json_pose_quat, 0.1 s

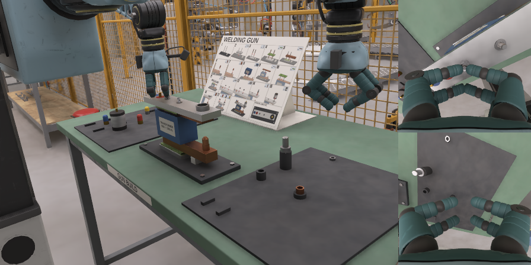R 460 -383 166, 0 0 -100, 32 -95 0, 18, tips 19 -17 109, 19 17 109, -19 17 109, -19 -17 109. L 316 67 150, 0 0 -100, -52 -85 0, 3, tips 19 9 109, 19 -10 109, -19 -6 107, -19 6 107. Base. Camera -129 -778 381, 52 79 -33, 81 -58 -9
{"right": {"position": [0.460, -0.383, 0.166], "rotation": [0.001, -0.987, -0.161, -0.001], "gripper": 0.018, "thumb": [0.019, -0.017, 0.109], "index": [0.019, 0.017, 0.109], "middle": [-0.019, 0.017, 0.109], "ring": [-0.019, -0.017, 0.109]}, "left": {"position": [0.316, 0.067, 0.150], "rotation": [0.000, 0.962, -0.273, 0.003], "gripper": 0.003, "thumb": [0.019, 0.009, 0.109], "index": [0.019, -0.010, 0.109], "middle": [-0.019, -0.006, 0.107], "ring": [-0.019, 0.006, 0.107]}, "base": [0.000, 0.000, 0.000]}

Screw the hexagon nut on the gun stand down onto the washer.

{"right": {"position": [0.461, -0.384, 0.165], "index": [0.019, 0.017, 0.110], "middle": [-0.019, 0.017, 0.110]}, "left": {"position": [0.318, 0.070, 0.149], "rotation": [0.000, 0.938, -0.348, -0.002], "gripper": 0.005, "thumb": [0.019, 0.011, 0.109], "index": [0.019, -0.012, 0.109], "middle": [-0.019, -0.008, 0.107], "ring": [-0.019, 0.008, 0.107]}}
